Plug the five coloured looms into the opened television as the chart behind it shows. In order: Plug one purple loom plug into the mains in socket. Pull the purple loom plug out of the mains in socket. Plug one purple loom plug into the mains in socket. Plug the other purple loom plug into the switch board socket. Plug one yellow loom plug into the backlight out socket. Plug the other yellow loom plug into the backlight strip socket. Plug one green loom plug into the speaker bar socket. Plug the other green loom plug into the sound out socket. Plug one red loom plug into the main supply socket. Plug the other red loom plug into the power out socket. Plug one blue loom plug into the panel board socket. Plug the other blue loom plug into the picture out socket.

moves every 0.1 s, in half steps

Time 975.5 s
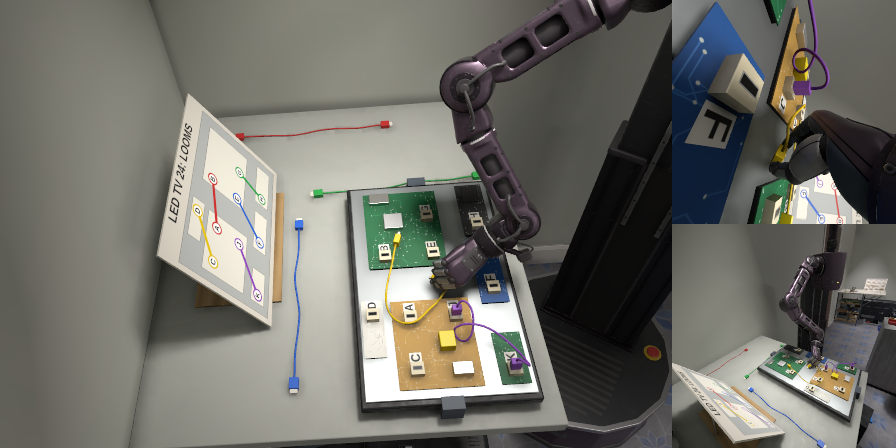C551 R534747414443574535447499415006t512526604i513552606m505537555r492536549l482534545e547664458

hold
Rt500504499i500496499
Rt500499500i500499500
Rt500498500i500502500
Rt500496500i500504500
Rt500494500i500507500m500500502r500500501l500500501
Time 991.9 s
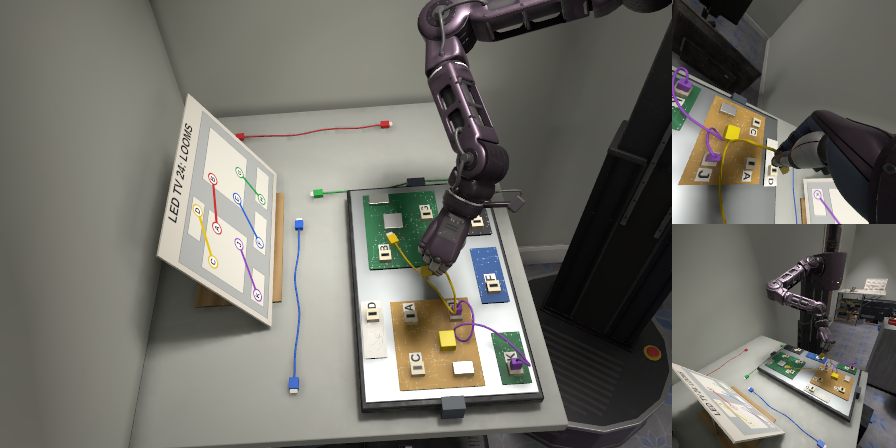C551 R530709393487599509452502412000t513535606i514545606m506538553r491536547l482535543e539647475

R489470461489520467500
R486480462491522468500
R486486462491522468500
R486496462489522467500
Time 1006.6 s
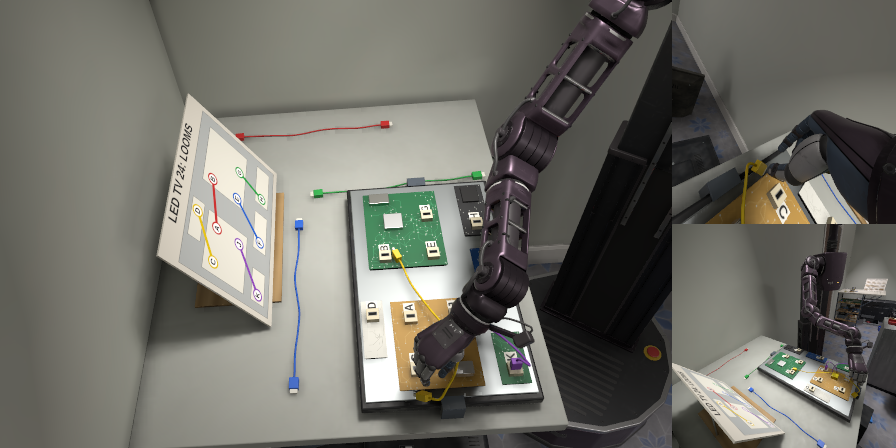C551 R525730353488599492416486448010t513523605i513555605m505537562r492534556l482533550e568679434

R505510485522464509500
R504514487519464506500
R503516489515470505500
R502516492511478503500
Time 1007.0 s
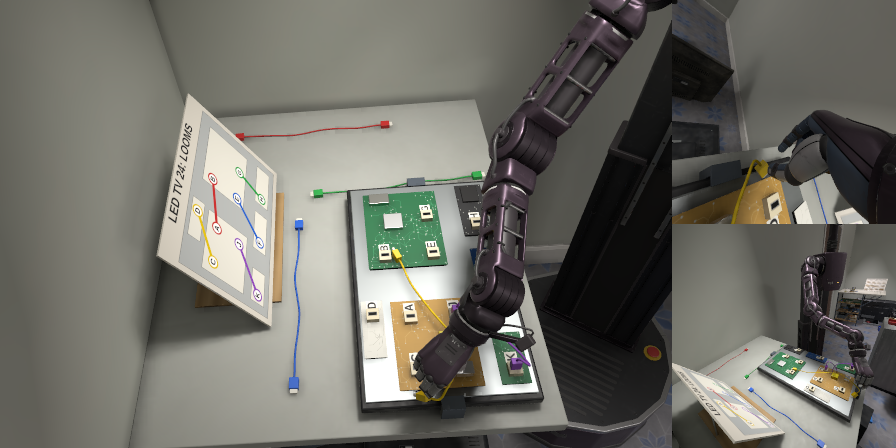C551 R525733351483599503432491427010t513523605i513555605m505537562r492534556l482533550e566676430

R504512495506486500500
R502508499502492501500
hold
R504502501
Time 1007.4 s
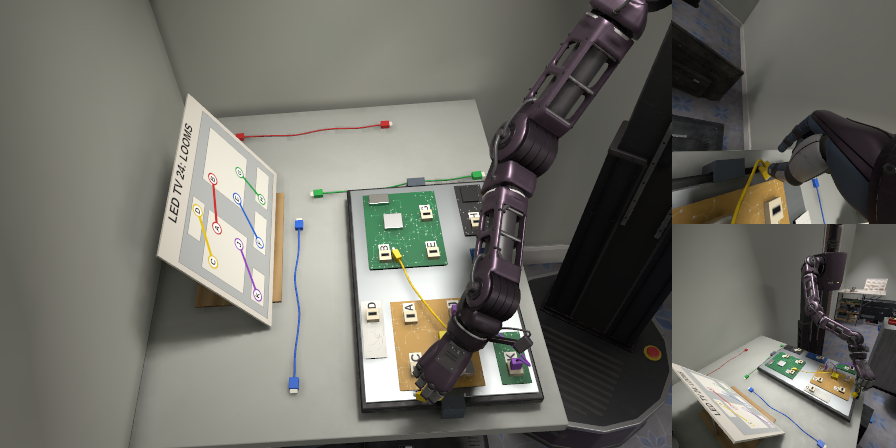C551 R525735350482598505438493422010t513523605i513555605m505537562r492534556l482533550e566675429

hold
hold
R502498501
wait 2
R502504501502500501500
R502510501503498503500
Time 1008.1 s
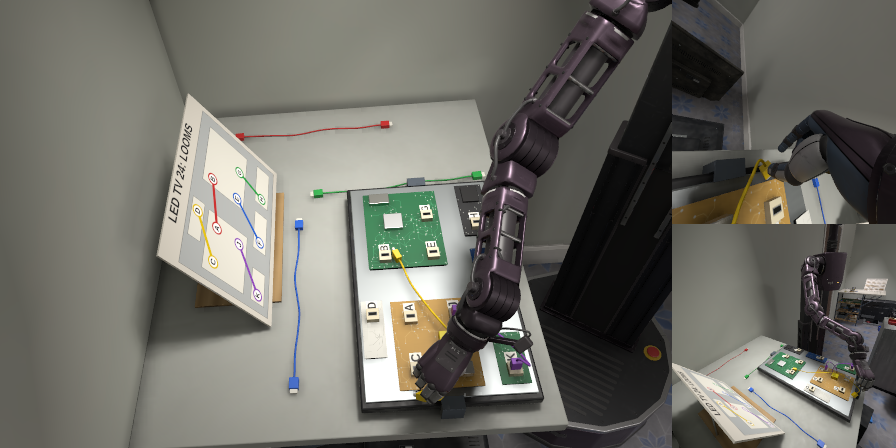C551 R525735350482598505437493422010t513523605i513555605m505537562r492534556l482533550e566675428

R502520501503496503500
R502526501503496503500
R499526502503496503500
R499524502
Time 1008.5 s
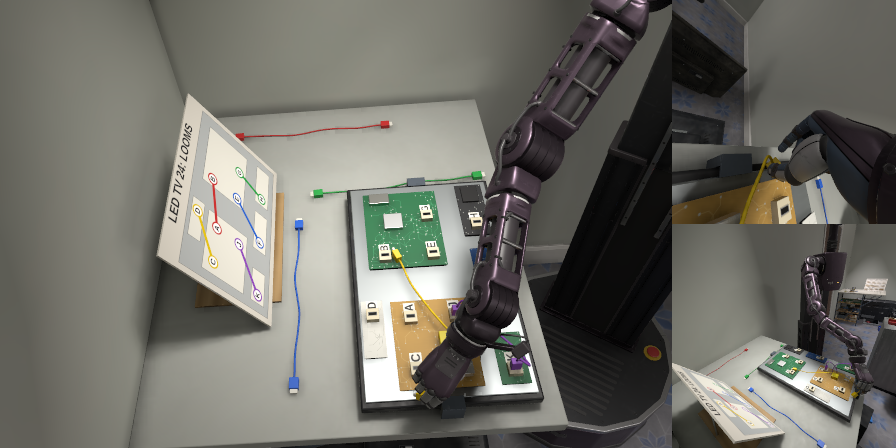C551 R525740350480598507440494420010t513523605i513555605m505537562r492534556l482533550e568675426

R499516502
R502508501
hold
hold
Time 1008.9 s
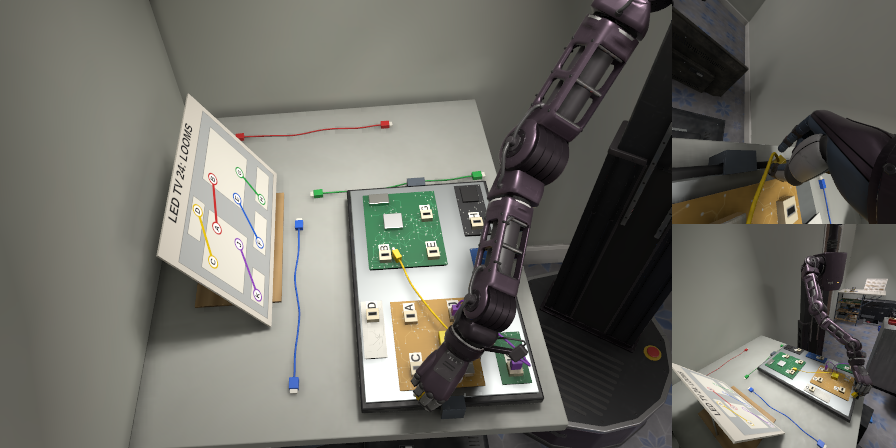C551 R524743350480598507440493420010t513523605i513555605m505537562r492534556l482533550e569674424

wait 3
R502500499t500506500i500495500
hold
R504500499t500506500i500495500
Rt500506500i501494500
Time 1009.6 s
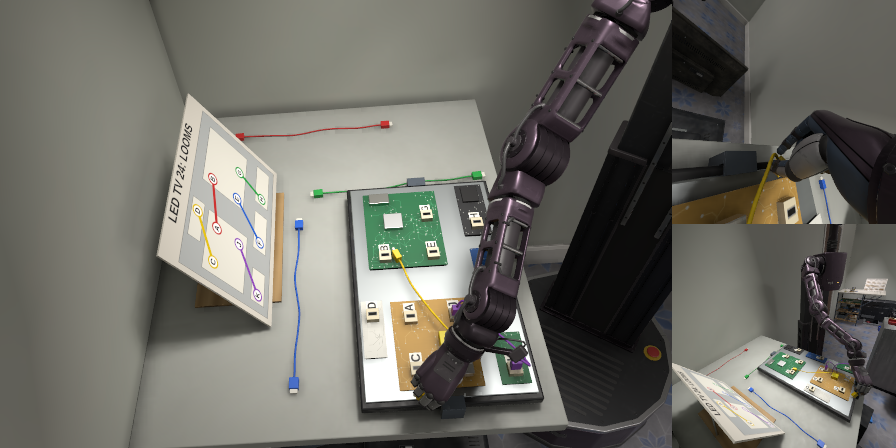C551 R524743350480598507440493420002t513529605i513550606m505537562r492534556l482533550e569674423

Rt500506500i501495500
Rt500506500i501494500
Rt500506499i501494499
Rt500507499i501493498
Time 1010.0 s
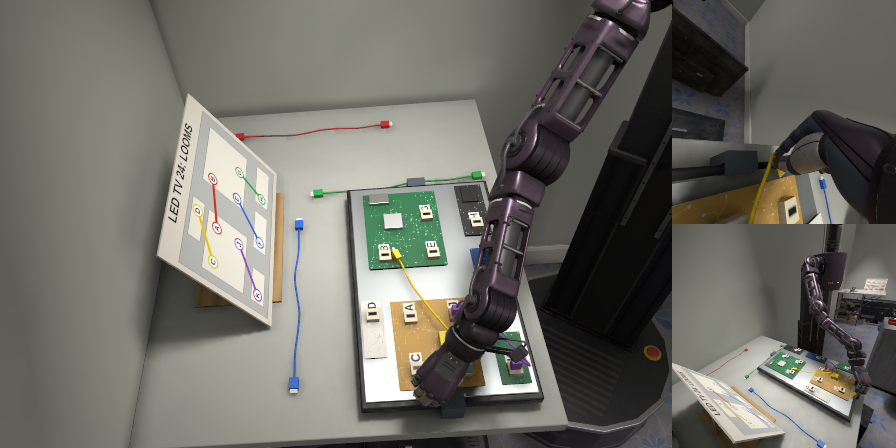C551 R525743350480598507440493420000t513532606i514546606m505537562r492534556l482533550e569674423

Rt500509499i501493498
Ri500495498
Rt501513495i502487495m500500499r500500498l500500499
Rt502520492i504478491m500500497l501500498
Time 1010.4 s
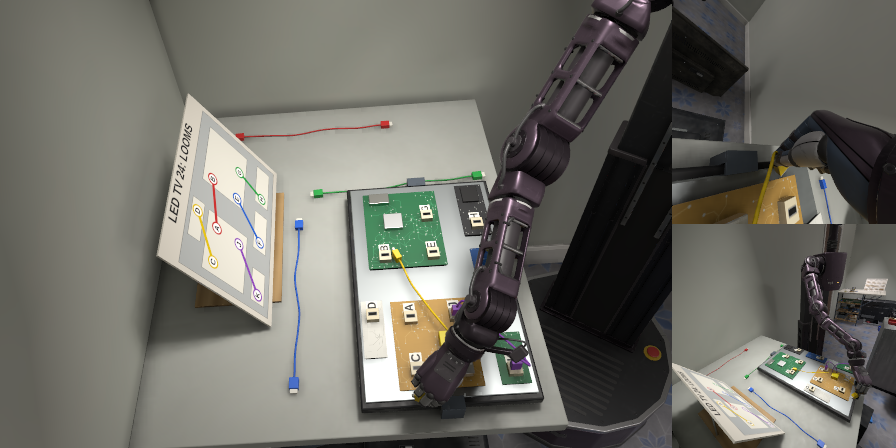C551 R525743350480598507440493420000t513536606i513547606m505537562r492534555l482533550e569674423

Rt502522491i505476490r500500497
Ri504477490m500500497l501500498
Rm500500497r500500498l501500498
Rr500500498
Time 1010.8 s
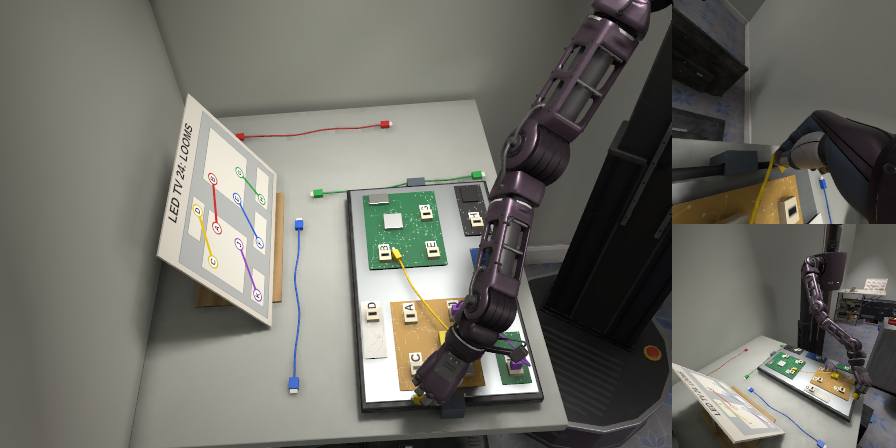C551 R525743350480598507440493420000t513535606i514545606m505537558r492534552l483533547e569674423

Rm501500497r500500498l500500498
R501494502r500500498l500500498
R498488506m500500498r500500498
R495476509m500500498r500500498l500500498
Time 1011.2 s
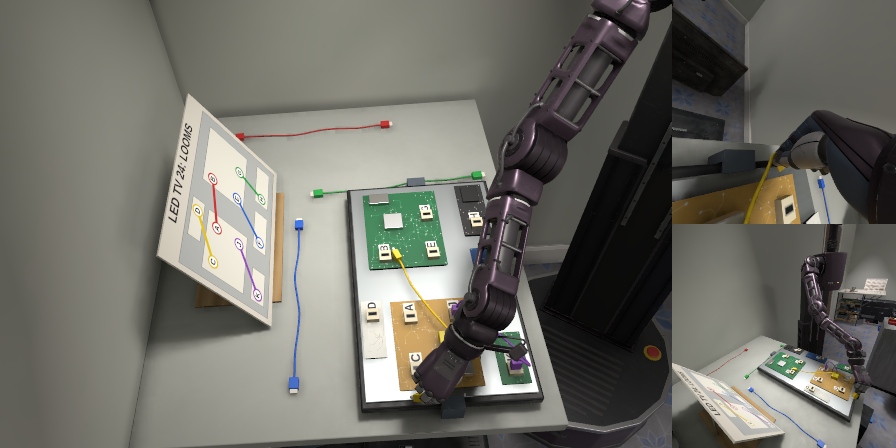C551 R524742351480598507440494420000t513535606i514545606m505537555r492534550l482533545e569675425

R493462515m500500498r500501498
R495458517l500501499
R498468514m500501498l500501499
R500480508m500501499r500501499
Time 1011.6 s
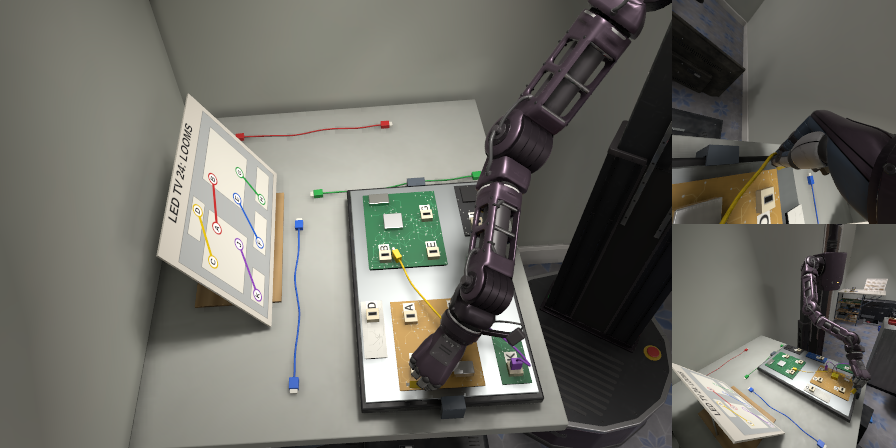C551 R523735354480598507440493420000t513535606i514545606m506538553r492534548l482534544e565675431

Rl500501499
hold
Rr499501499
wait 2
R500496500498502499500
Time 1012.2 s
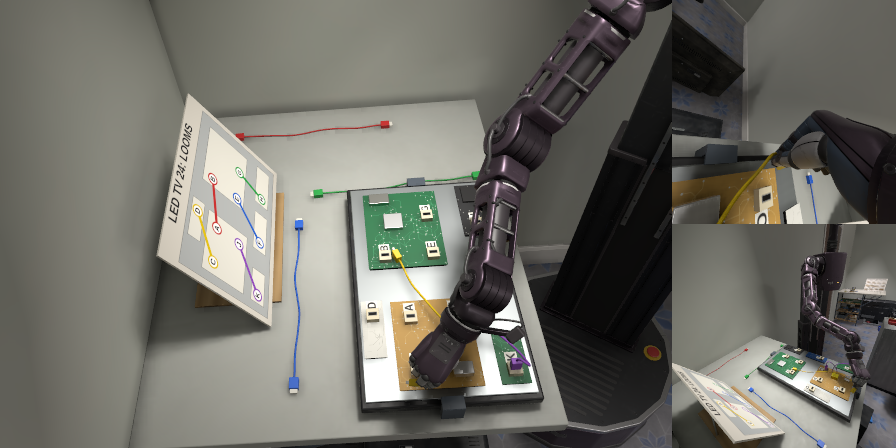C551 R522734354480598507440493420000t513535606i514545606m506538553r491536547l482535543e564675432

R498492501495504496500
R494486505490508493500
R492482506485512489500
R487476509479516485500
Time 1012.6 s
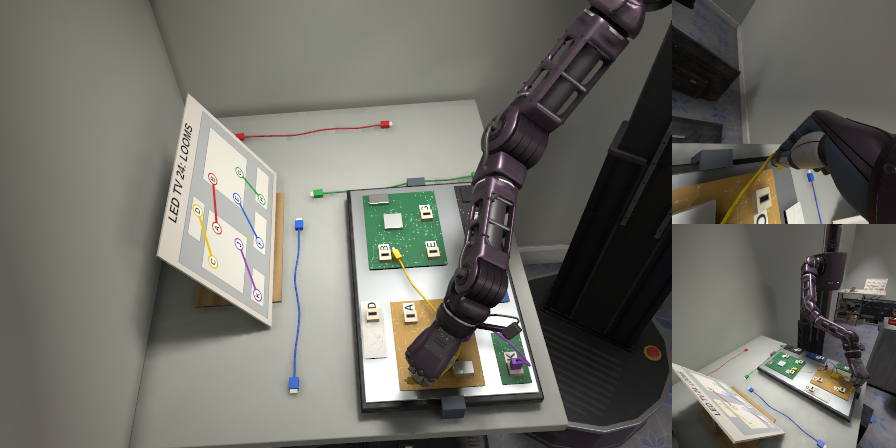C551 R521732354485599502435491424000t513535606i514545606m506538553r491536547l482535543e563676434

R484470510476518482500
R482468511474520482500
R482468511472522481500
R482468511473524479500
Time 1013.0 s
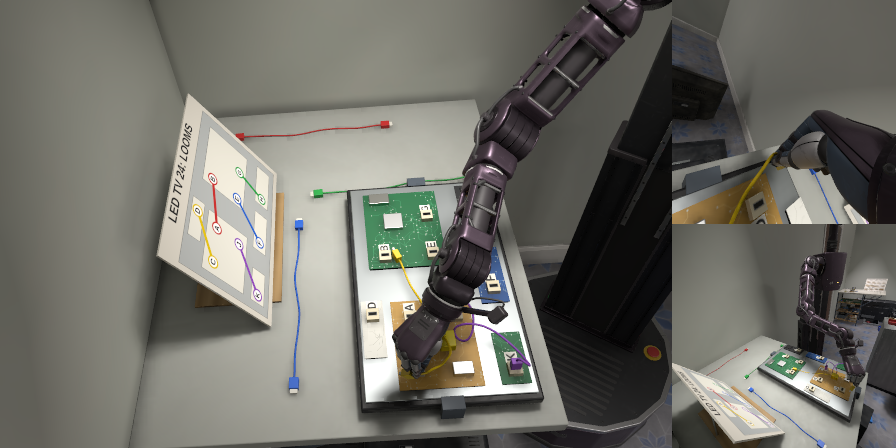C551 R518726356497599485424488436000t513535606i514545606m506538553r491536547l482535543e561676440

R484468512473524479500
R482468511473522479500
R481472513472522481500e492500527
R481476515472522481500e494502525
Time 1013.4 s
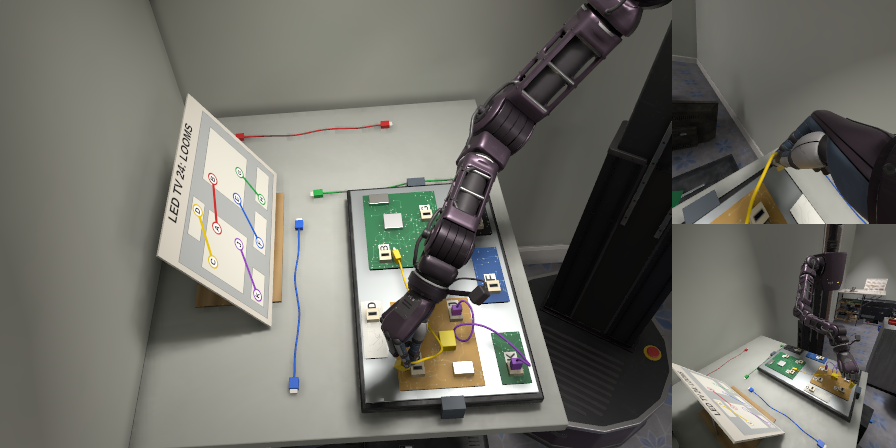C551 R514720358507594466413489452000t513535606i514545606m506538553r491536547l482535543e560677445

R481480515473522479500
R480482517473522479500
R480486517472522481500
R482496518474520482500
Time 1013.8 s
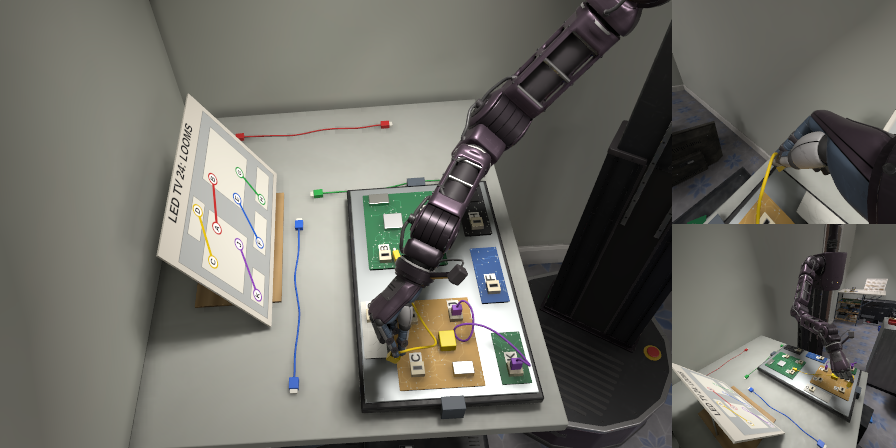C551 R509716360514583447406495468000t513535606i514545606m506538553r491536547l482535543e561679449

R485508516478518483500
R491526516483514488500
R502540515488510492500
R517550513493506496500
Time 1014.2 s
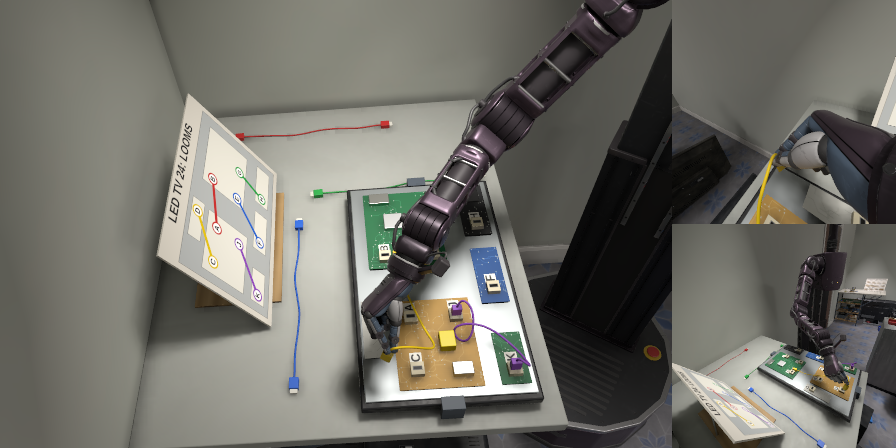C551 R507721363515574435402501478000t513535606i514545606m506538553r491536547l482535543e563681451

R530552511
R541546510
R543532509
R543520504
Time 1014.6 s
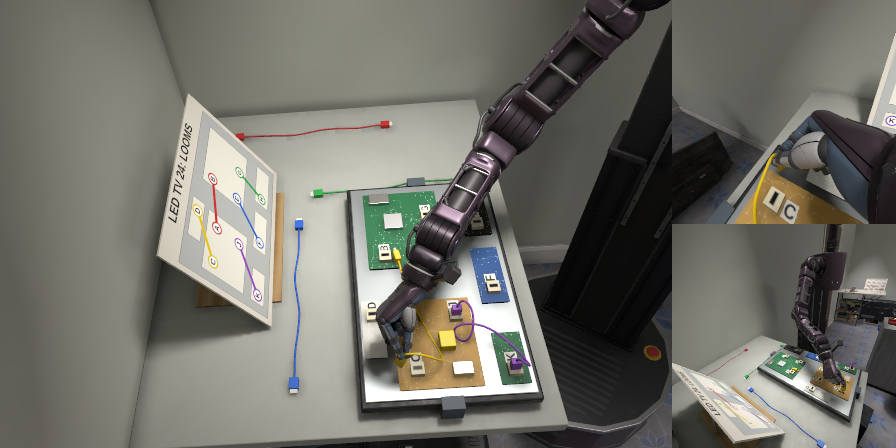C551 R514730365515573434402501479000t513535606i514545606m506538553r491536547l482535543e569685453

R537512503
R527506502
R516502501
hold
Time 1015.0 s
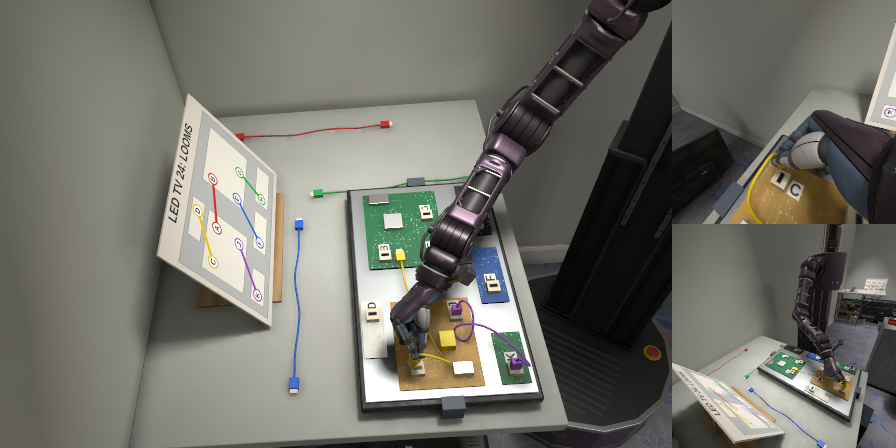C551 R519732366515573434402501479000t513535606i514545606m506538553r491536547l482535543e573688455

hold
hold
hold
hold
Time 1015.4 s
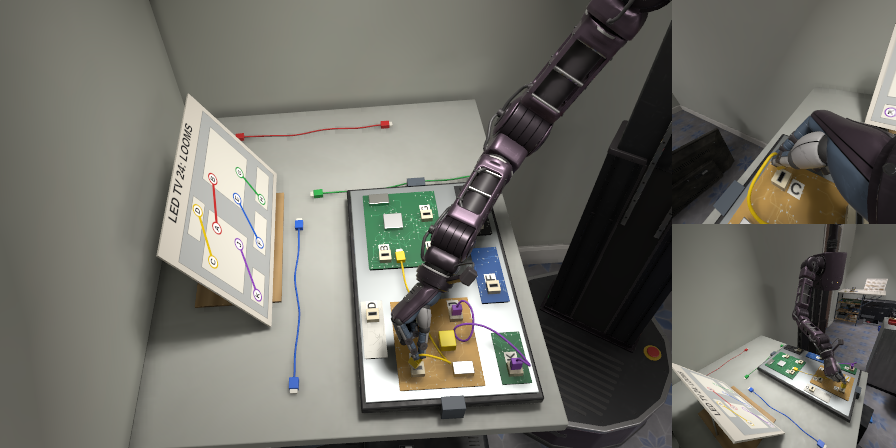C551 R519732366515573434402501479000t513535606i514545606m506538553r491536547l482535543e573688455

R493498502501500496500
R482498505502502492500
R468500515503502489500
R458502527505502485500
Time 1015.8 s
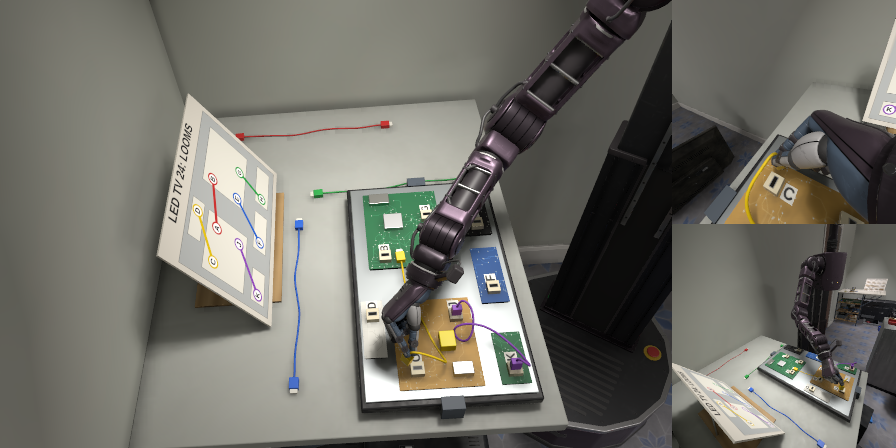C551 R515732368519573435402507480000t513535606i514545606m506538553r491536547l482535543e570686455

R460500542505502485500
R469498553503502489500
R494498548502502492500
R516498530
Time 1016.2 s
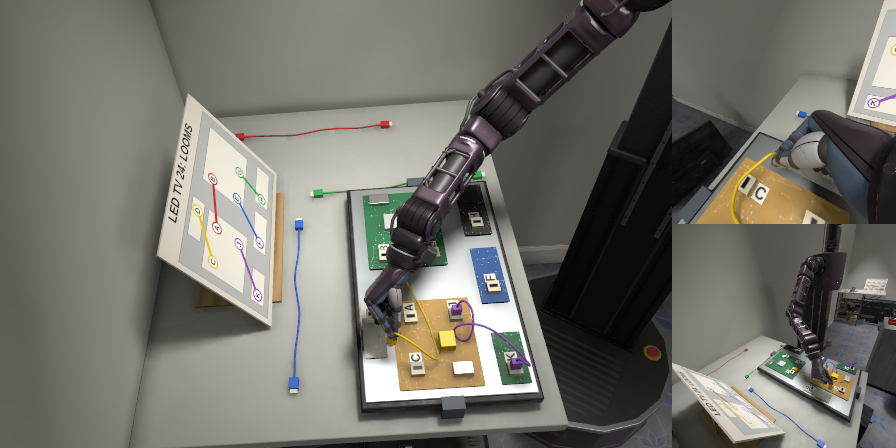C551 R510732378524573436403516482000t513535606i514545606m506538553r491536547l482535543e564682460

R533498502
R540498479
R537500461
R530500457
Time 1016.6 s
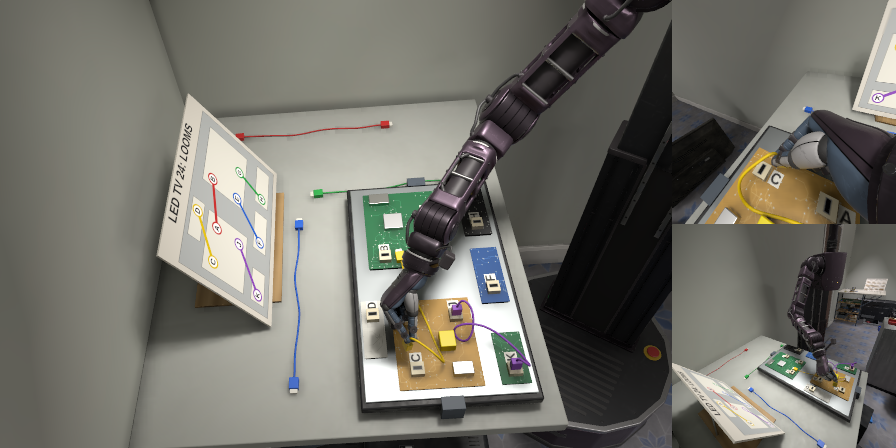C551 R517732373524573436403516482000t513535606i514545606m506538553r491536547l482535543e568685460

R523498459
R519498464
R516500474
R511500485
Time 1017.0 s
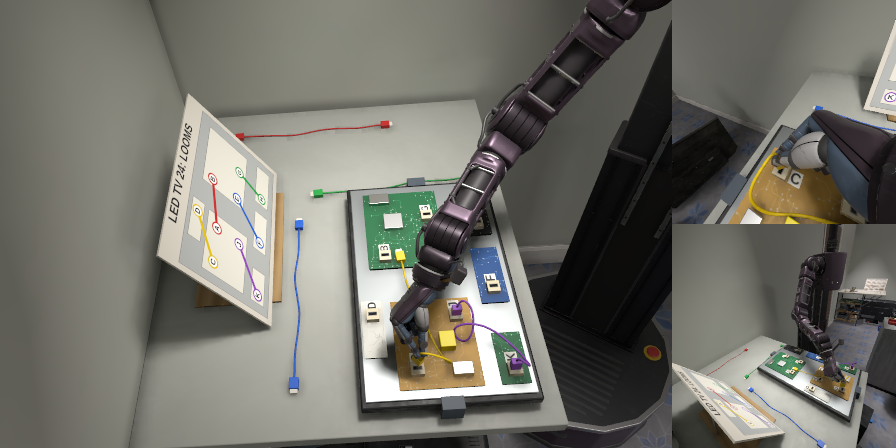C551 R520732366524573436403516482000t513535606i514545606m506538553r491536547l482535543e570686454

R507498492
hold
hold
hold
hold
